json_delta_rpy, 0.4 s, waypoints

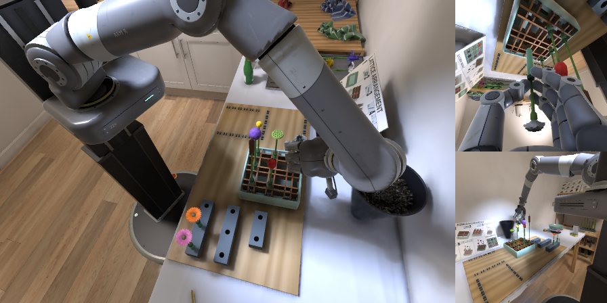R 569 259 269, -57 36 -74, -64 -76 12, 1, tips 0 -13 176, 30 7 178, 0 12 179, -30 7 177. Base. Camera 682 -148 835, -42 42 -80, 79 60 -10

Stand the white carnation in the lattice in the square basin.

{"arm": {"position": {"x": -13.5, "y": 33.8, "z": -76.2}, "rotation": {"roll": -0.2, "pitch": -0.5, "yaw": -1.0}, "grip": 0.00, "thumb": {"thumb_x": 0.0, "thumb_y": 3.7, "thumb_z": -1.3}, "index": {"index_x": 0.0, "index_y": -0.1, "index_z": 0.0}, "middle": {"middle_x": 0.0, "middle_y": -6.7, "middle_z": -2.7}}, "base": {"forward": 0.1, "left": 0.0, "turn_left": 0.0}}
